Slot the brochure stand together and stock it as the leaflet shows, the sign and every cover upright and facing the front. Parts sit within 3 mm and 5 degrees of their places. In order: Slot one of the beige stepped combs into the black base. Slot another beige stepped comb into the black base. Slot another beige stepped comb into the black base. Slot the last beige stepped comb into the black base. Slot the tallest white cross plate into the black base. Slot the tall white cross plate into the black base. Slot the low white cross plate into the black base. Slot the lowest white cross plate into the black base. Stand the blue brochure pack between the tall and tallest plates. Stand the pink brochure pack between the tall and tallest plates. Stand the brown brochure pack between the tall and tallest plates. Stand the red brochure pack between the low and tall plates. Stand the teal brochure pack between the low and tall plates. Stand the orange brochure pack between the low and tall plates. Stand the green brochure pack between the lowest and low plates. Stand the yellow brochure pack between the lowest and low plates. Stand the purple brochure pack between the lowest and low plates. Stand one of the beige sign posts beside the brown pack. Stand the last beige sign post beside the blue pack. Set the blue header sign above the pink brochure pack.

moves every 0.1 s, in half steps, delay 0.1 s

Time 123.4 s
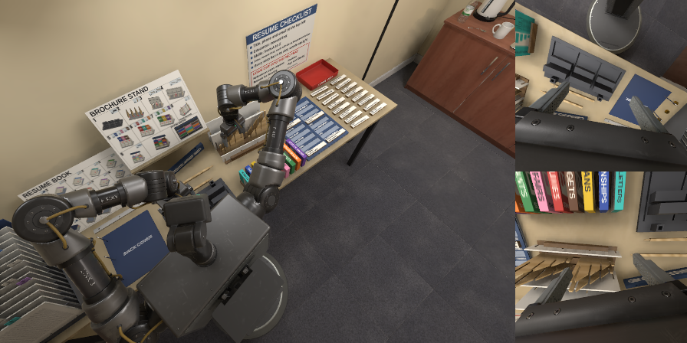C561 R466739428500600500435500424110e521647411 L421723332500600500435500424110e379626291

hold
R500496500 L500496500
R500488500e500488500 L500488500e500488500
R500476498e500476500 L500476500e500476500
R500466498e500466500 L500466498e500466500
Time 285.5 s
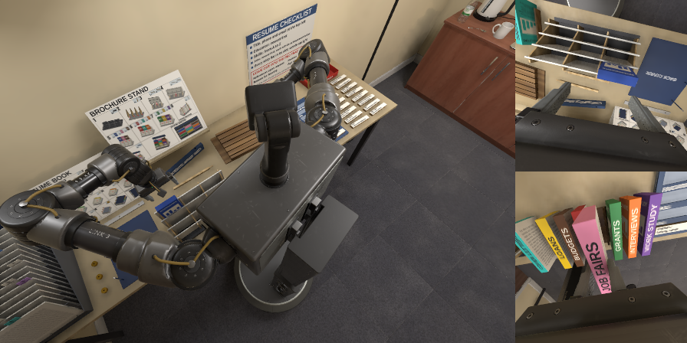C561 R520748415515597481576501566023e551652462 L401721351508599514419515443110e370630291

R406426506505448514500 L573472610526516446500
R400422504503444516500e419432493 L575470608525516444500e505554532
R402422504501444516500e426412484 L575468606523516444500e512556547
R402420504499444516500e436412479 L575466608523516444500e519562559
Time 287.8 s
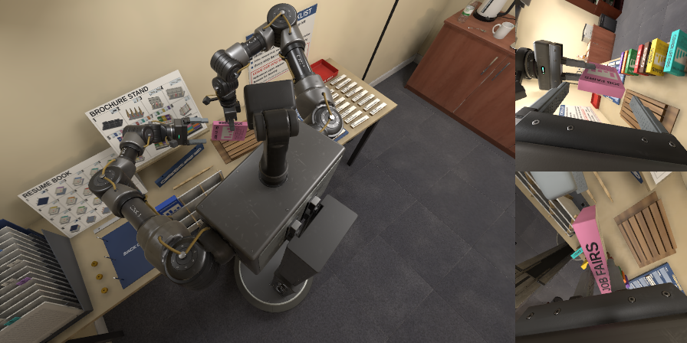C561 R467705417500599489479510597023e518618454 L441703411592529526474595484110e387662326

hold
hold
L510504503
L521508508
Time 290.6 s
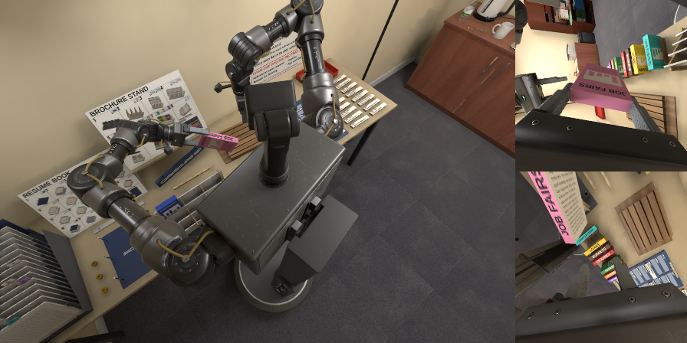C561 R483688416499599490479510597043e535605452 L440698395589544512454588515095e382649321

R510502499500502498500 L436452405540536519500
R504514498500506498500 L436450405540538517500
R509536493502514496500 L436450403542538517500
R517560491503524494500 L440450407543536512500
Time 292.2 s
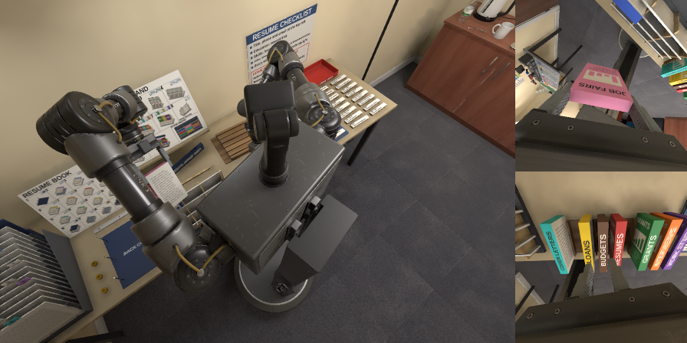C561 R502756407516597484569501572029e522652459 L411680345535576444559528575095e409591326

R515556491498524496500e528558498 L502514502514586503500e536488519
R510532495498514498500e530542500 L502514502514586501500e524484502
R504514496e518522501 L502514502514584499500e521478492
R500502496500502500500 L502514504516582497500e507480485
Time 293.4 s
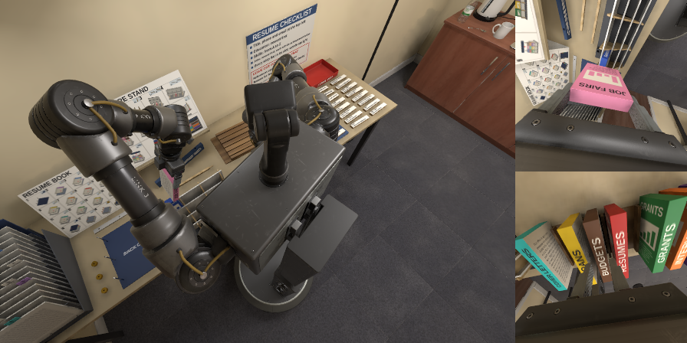C561 R505767405516596479580499560029e527665458 L415690349465593492557514419095e417579321

L517514507497582484500e457508467
L519514506495584484500e453512468
L518512503493584487500e453516470
L518512501491584487500e458522473
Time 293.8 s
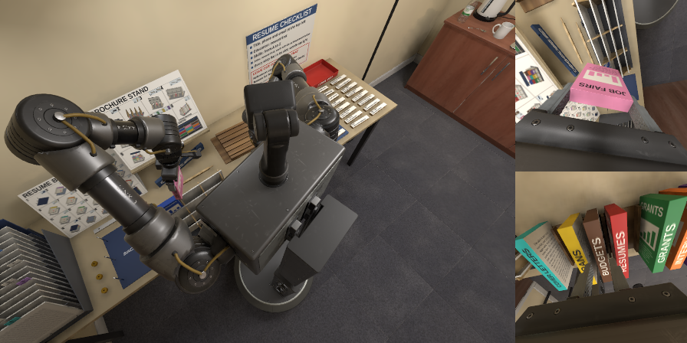C561 R505767405516596479580499560029e527665458 L419693351477597508499508400095e408581314

L518512501489582489500e462522479
L518512501487582491500e471522488
L516512501487574493500e480518496
L512510501490560495500e488514501
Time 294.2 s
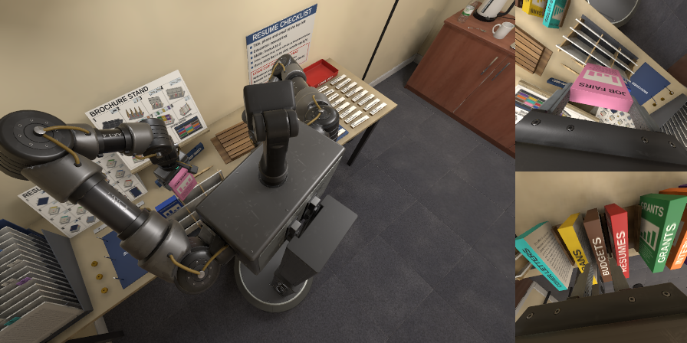C561 R505767405516596479580499560029e527665458 L423696351491599509442502419095e400585309

L506514503494544497500e493516509
L497526508496524498500
L487542517498510500500
L478556528
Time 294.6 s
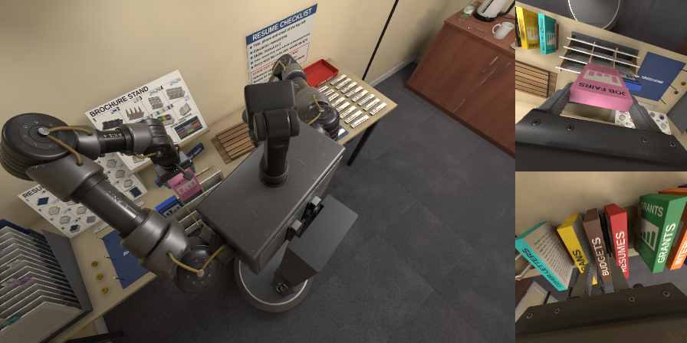C561 R506766405516596479580499560029e527665458 L423701352495600507422500438095e397589311

L475562532
L478558530e501538536
L486544521e527506538
L493524511e532488527
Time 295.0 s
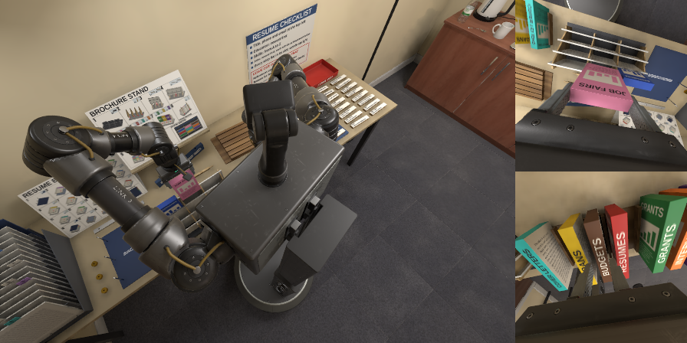C561 R505767405517596479580499560029e527665458 L418714359495600506421500438095e395600319

L498506504e521488514
Le508494505
L498498498
hold
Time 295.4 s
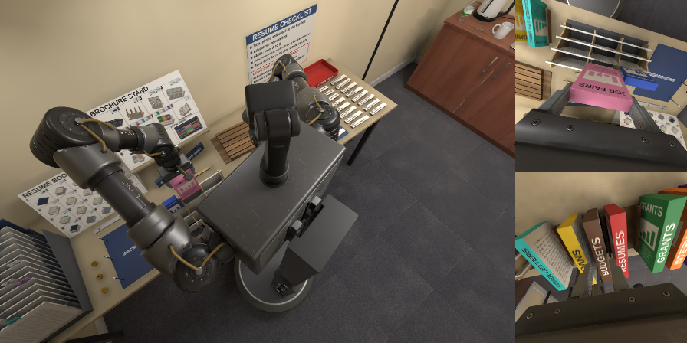C561 R506766405516596479580499560029e527665458 L418716360495600507421500438095e399598323

hold
hold
hold
hold
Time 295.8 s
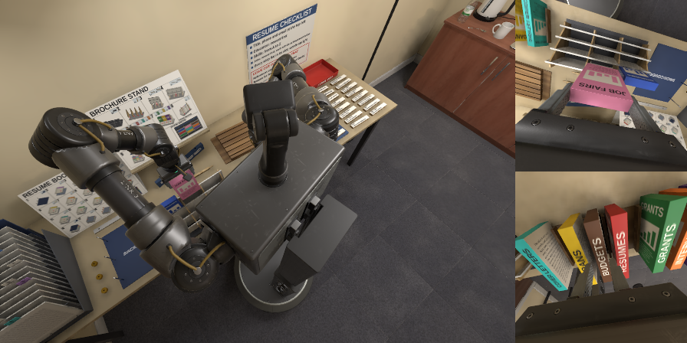C561 R505767405516596479580499560029e527665458 L417717360495600507421500438095e399598323

hold
hold
R496480500498500502500 L500488500
R490458499496502504500 L502474498
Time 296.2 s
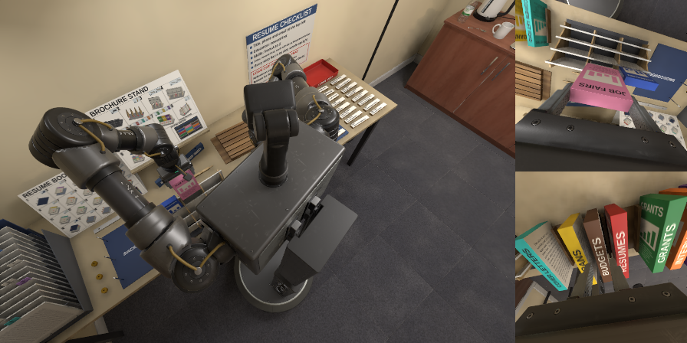C561 R505766405516596479580500560029e527665458 L417716360495600506421500438095e399598323

R474436498489506511500 L505444494e495472466
R456420498481510518500 L511420485
R440404497474512522500 L518414474
R431398496470514527500 L523422466
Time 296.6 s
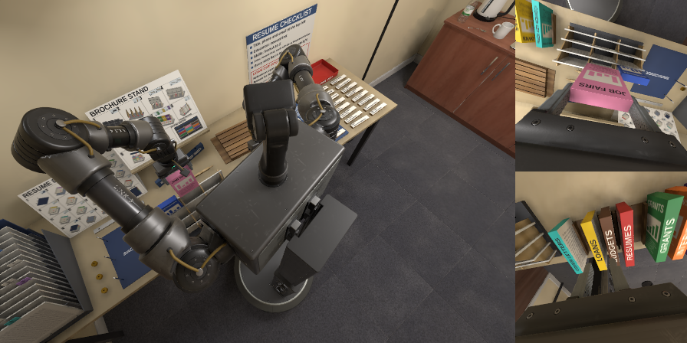C561 R498751405505595469582513555029e534657460 L419703358495600507421500438095e399592317

R438408497472514524500 L522446472
R448424498478510522500e544470502 L515472485
R462450501485506515500 L505490494
R480476502493504507500
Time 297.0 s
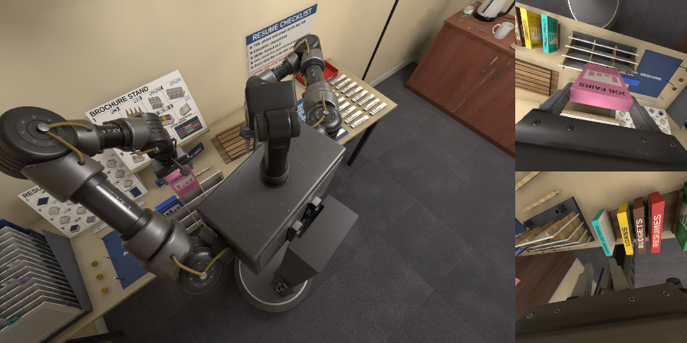C561 R486732404486587453582537544029e546649462 L423693353495600507421500438095e402582308

R490490501
hold
hold
hold
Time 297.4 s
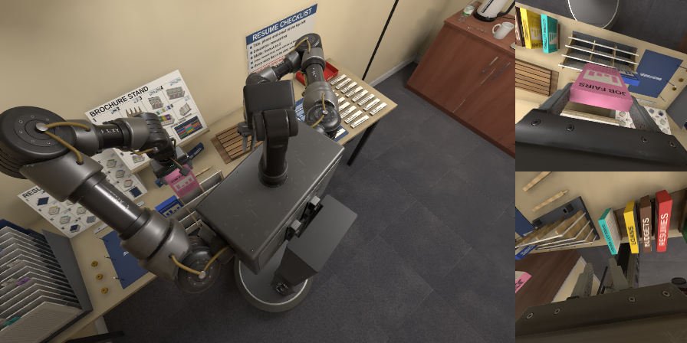C561 R484731404484586451582539542029e547648462 L423694353495600507421500438095e402582308

hold
hold
R500502500
hold
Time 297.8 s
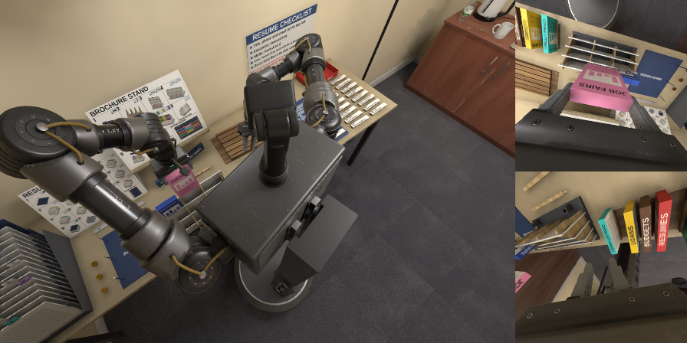C561 R484731404484586451582539542029e547648462 L423694353495600507421500438095e402582308

hold
hold
B500500503
B500500511
B500500523
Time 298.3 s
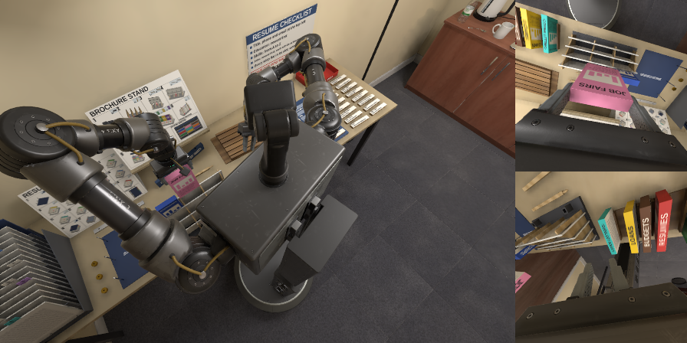C561 R484731404484586451582539542029e547648462 L423694352495600507422500438095e402582308

L498498498 B500500536
R496498496 L496498496 B500500547
B500500557
L498498494 B500500563
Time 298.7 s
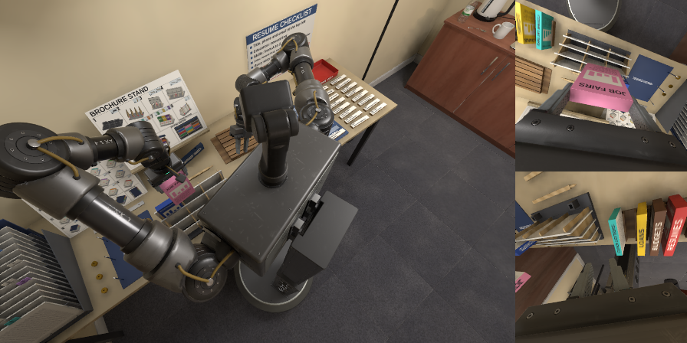C561 R474731401489586450577539550029e531648464 L419694343494600506428500430095e403582296

R500500498 B500500569
B500500574
B500500576
B500500577
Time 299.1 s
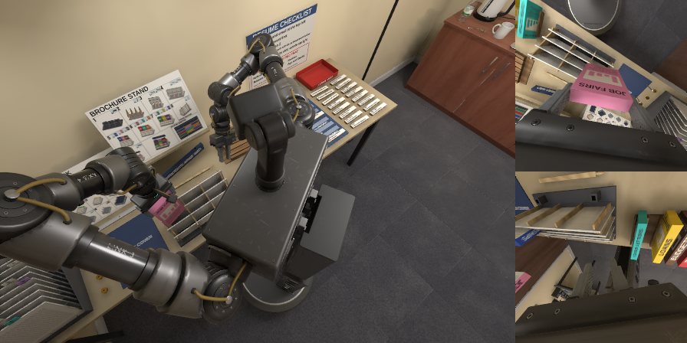C561 R455731389500586449565539565029e498648464 L413694321493600505444500417095e407582273

B500500575
B500500570
B500500563
B500500555
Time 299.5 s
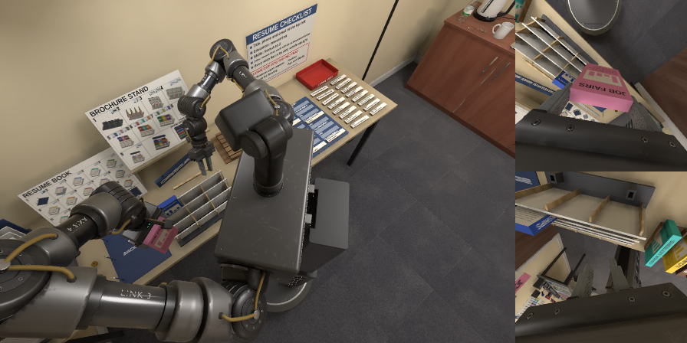C561 R438731373512586450549539578029e463648455 L412694297492600503464500407095e417582249

B500500546
L502498504 B500500536
B500500523
B500500511
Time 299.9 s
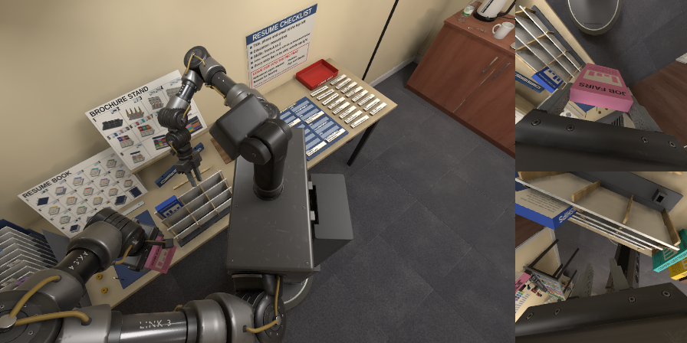C561 R429731361519586452537539584029e442648446 L415694282492600502478500402095e427582235

R502500504 L500498504 B495500503
B485500500
B472500499
B459500499
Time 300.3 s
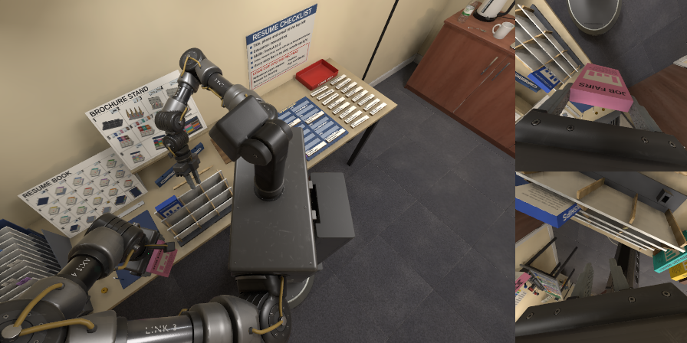C561 R430731360520586453536539585029e442648445 L416694281492600502480500402095e431582233

B450500500
B443500500
B440500501
B439500501
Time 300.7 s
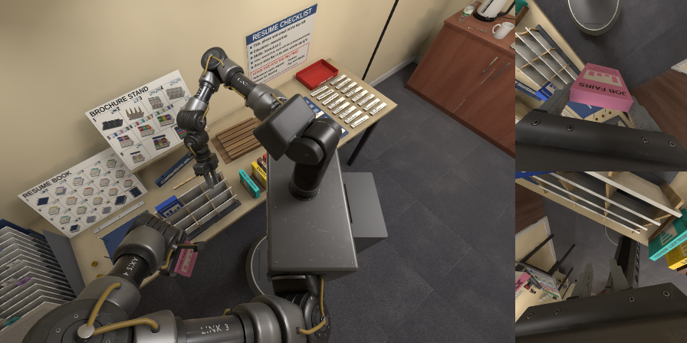C561 R452731359520586453535539585029e463648445 L439693281492600502480500402095e452582233

B444500501
B450500500
B459500500
B471500500
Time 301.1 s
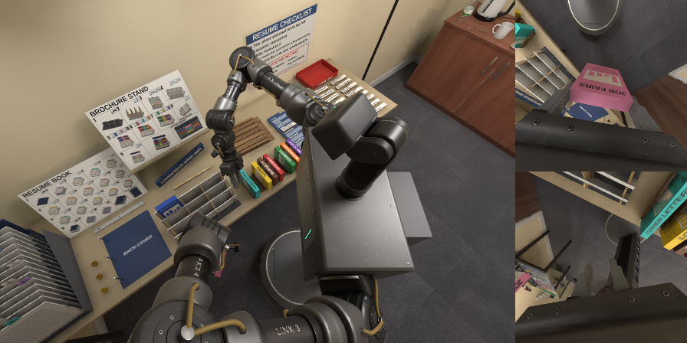C561 R477731359520586453535539585029e488648444 L464693280492600502480500402095e477582233

B484500500
B495500497
B501500487
B501500473
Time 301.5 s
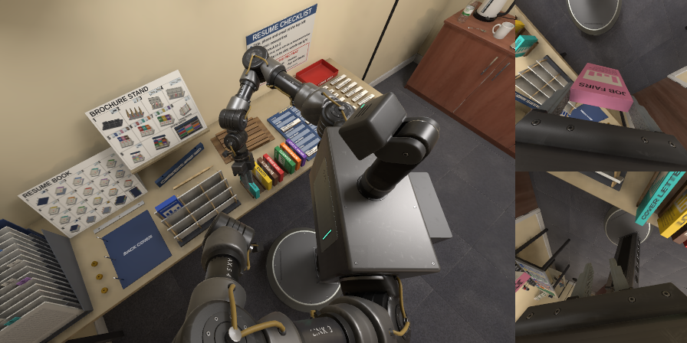C561 R486730359519586453535539585029e496648445 L473693280491600502480500402095e485582233

R500500504 L500498504500502500500 B500500459
R508498505 B500500447
B500500438
L504496504 B500500432
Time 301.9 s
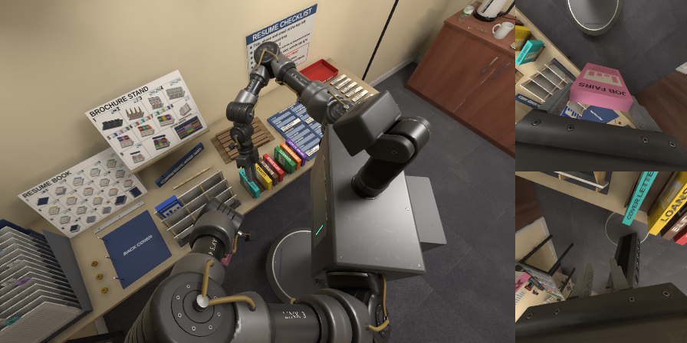C561 R491731369514586451545539580029e513648453 L469694292492600503468500405095e477582244

B500500429
R498500500 B500500427
B500500428
B500500435
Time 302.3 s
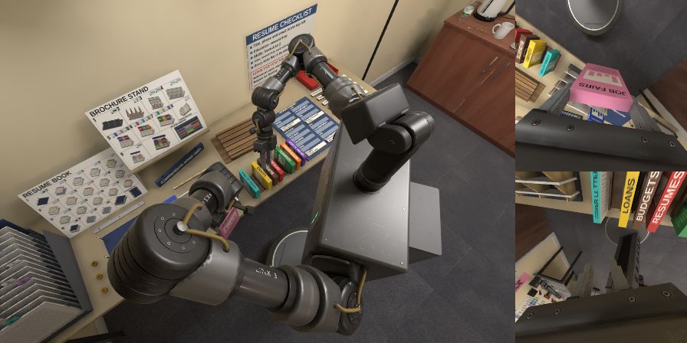C561 R507731386503586449561539569029e546648462 L469694315493600504448500414095e466582266

B500500443
B500500452
R498500496 B500500464
R496500494 B500500478
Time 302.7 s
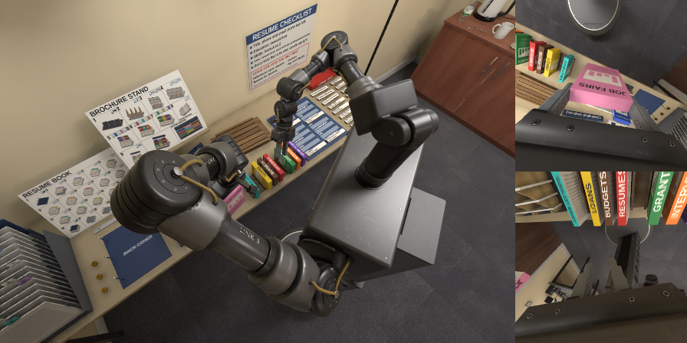C561 R523731397494586449572539557029e574648465 L473693334493600505434500425095e461582286

hold
L498498494
R498498498
L500498498
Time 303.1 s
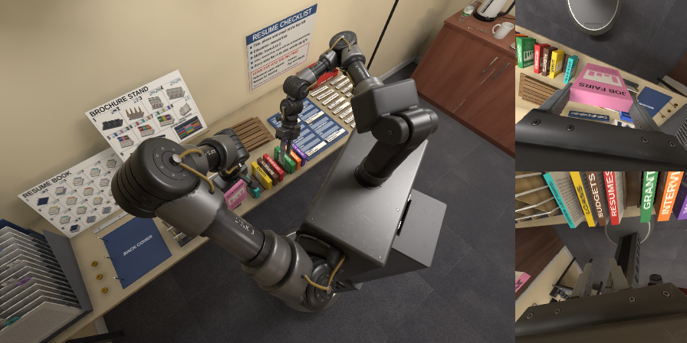C561 R526731398492586449575539554029e580648464 L473693338494600506431500428095e460582290

hold
hold
R498504500502500500500 L500498500500496500500
R494512500506500500500 L496498498500486500500
